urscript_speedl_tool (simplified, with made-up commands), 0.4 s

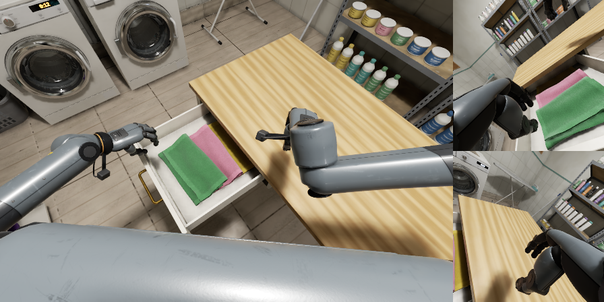R 173 504 318, 2 99 12, 33 -12 94, 54, tips 16 11 124, 27 82 125, 6 82 125, -16 82 121. L -259 623 350, 20 96 20, -69 28 -67, 27, tips 17 -26 123, 26 -69 125, 6 -71 124, -14 -68 121. Base. Head 5 62. Camera 1482, 0 88 47, 100 0 0

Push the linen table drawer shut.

right: speedl(in_tool([-0.114, 0.070, -0.006, -0.12, 0.01, -0.17]), a=5)
right: rq_move(111)
right: set_thumb([0.000, 0.000, 0.000])
right: set_index([0.000, 0.000, 0.000])
right: set_middle([0.000, 0.000, 0.000])
right: set_ring([0.000, 0.000, 0.000])
left: speedl(in_tool([0.012, 0.039, -0.013, 0.15, -0.01, -0.05]), a=5)
left: rq_move(200)
left: set_thumb([0.000, -0.004, 0.000])
left: set_index([0.000, 0.010, 0.000])
left: set_middle([0.000, 0.017, 0.001])
left: set_ring([0.000, 0.004, 0.000])
set_base([0.000, 0.000, 0.000])
set_head([0.00, 0.00])
